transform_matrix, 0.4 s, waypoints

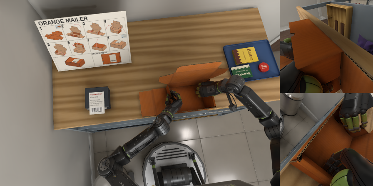R 508 -142 26, 15 -27 -95, 4 96 -27, 32, tips 15 24 124, 20 72 125, 4 71 125, -12 67 122, -27 68 109. L 519 59 37, 88 7 -47, 0 99 15, 0, tips 17 -40 123, 22 -53 126, 2 -50 124, -12 -49 119, -27 -47 109. Base. Camera 309 257 1026, 24 -4 -97, -13 -99 1
right matrix: -0.988 0.037 0.153 0.508 -0.006 0.962 -0.273 -0.142 -0.157 -0.271 -0.950 0.026; gripper: 0.032; thumb: 0.015 0.024 0.124; index: 0.020 0.072 0.125; middle: 0.004 0.071 0.125; ring: -0.012 0.067 0.122; little: -0.027 0.068 0.109
left matrix: -0.475 -0.003 0.880 0.519 0.128 0.989 0.072 0.059 -0.871 0.147 -0.470 0.037; gripper: 0.000; thumb: 0.017 -0.040 0.123; index: 0.022 -0.053 0.126; middle: 0.002 -0.050 0.124; ring: -0.012 -0.049 0.119; little: -0.027 -0.047 0.109
base: 0.000 0.000 0.000

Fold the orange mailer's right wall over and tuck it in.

right matrix: -0.988 0.034 0.152 0.508 -0.010 0.960 -0.279 -0.145 -0.155 -0.277 -0.948 0.024; gripper: 0.000; thumb: 0.021 0.070 0.103; index: 0.020 0.048 0.118; middle: 0.004 0.058 0.121; ring: -0.012 0.060 0.120; little: -0.027 0.070 0.109
left matrix: -0.409 -0.014 0.912 0.521 0.133 0.988 0.075 0.063 -0.903 0.152 -0.403 0.025; thumb: 0.021 -0.077 0.101; index: 0.019 -0.028 0.114; middle: 0.004 -0.042 0.120; little: -0.027 -0.048 0.109
